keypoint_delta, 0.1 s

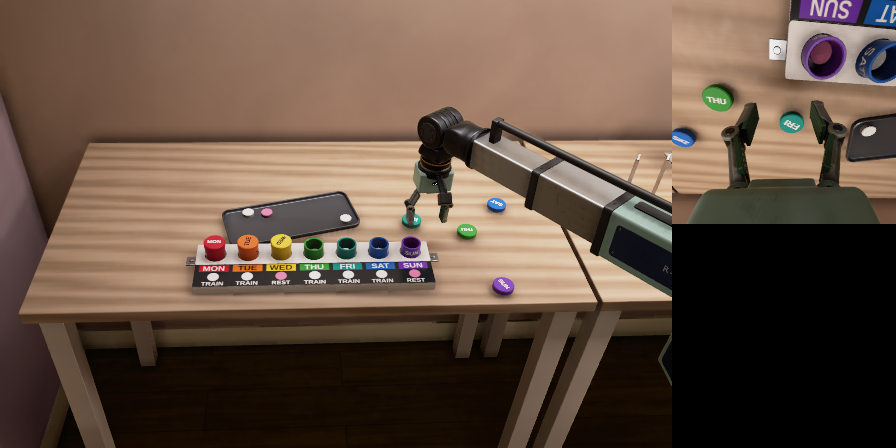R 228 921 1140, -1 100 0, -99 -1 -17, 63. Base. Camera 1842, 2 64 77, 100 -3 0

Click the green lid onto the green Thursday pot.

R570508515503498497501500507 B500500500
